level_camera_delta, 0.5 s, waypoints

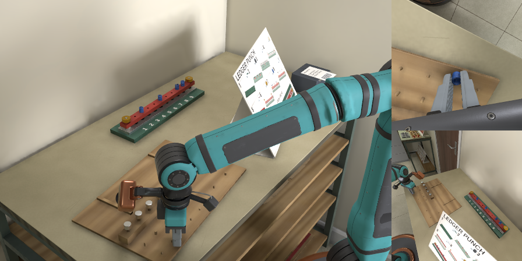R -46 849 801, 0 100 0, -1 0 -100, 14. Base. Camera 878, 0 55 83, 100 0 0

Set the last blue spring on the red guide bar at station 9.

R488449539500495500487 B500500500
